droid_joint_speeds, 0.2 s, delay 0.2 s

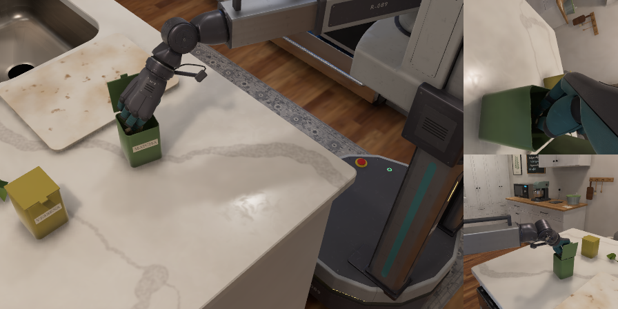R joints -67 90 186 22 -48 -71, 315 755 93, 38 25 -89, -51 86 2, 0, tips 11 41 123, 18 52 120, 7 34 71, -8 29 65, -17 31 58. Torso joints 693. Camera -459 1223 991, 47 -47 -75, -70 -72 2

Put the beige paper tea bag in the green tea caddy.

[0.00, 0.00, 0.000, 0.00, 0.00, 0.00, 0.90, 0.003, -0.010, -0.007, -0.002, 0.009, -0.003, 0.000, 0.008, 0.018, -0.006, 0.010, 0.017, 0.000, 0.000, -0.011, 0.000]
